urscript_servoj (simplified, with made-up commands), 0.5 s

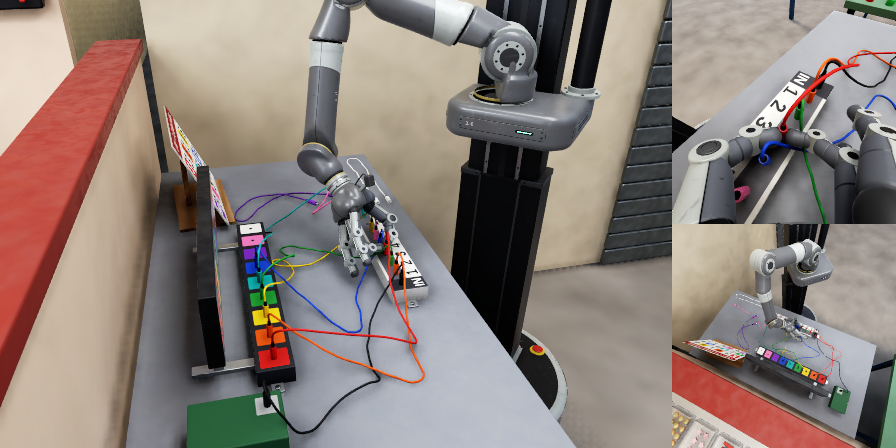R joints 67 63 15 112 14 57 -85, 368 -138 858, 16 77 -62, 97 -22 -2, 4, tips 0 -15 159, 30 91 177, 0 12 161, -30 92 177. Torso joints 879. Base. Camera 1370 367 1535, -74 -47 -48, -53 85 -1
servoj([1.1753, 1.1008, 0.2619, 1.9629, 0.2433, 0.9903, -1.4878])
rq_move(249)
set_thumb([0.000, -0.015, 0.159])
set_index([0.030, 0.091, 0.177])
set_middle([0.000, 0.012, 0.161])
set_ring([-0.030, 0.092, 0.177])
set_torso([0.879])
set_base([0.000, 0.000, 0.0000])

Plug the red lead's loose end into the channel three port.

servoj([1.1736, 1.1307, 0.2568, 1.9427, 0.2417, 0.9811, -1.4908])
rq_move(255)
set_thumb([0.000, 0.005, 0.145])
set_index([0.030, 0.094, 0.177])
set_middle([0.000, -0.020, 0.137])
set_ring([-0.030, 0.094, 0.176])
